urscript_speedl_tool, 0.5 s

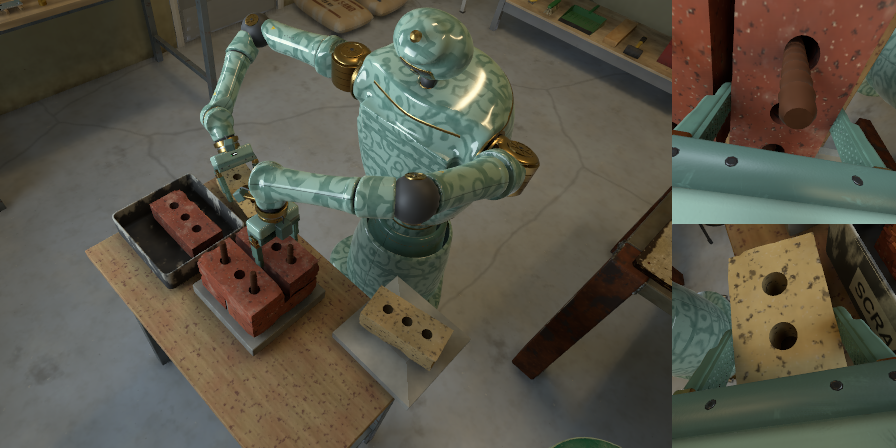R -162 993 888, 41 70 -59, -82 0 -57, 92. L -57 897 627, 7 99 -9, 70 1 71, 92. Base. Camera 1762, 7 78 62, 100 -9 0

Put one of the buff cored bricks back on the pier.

speedl(in_tool([0.001, 0.000, -0.001, 0.00, 0.00, 0.00]), a=5) # right
rq_move(66) # right
speedl(in_tool([0.001, -0.003, 0.018, 0.00, 0.00, 0.01]), a=5) # left
rq_move(7) # left
set_base([0.000, 0.000, 0.000])
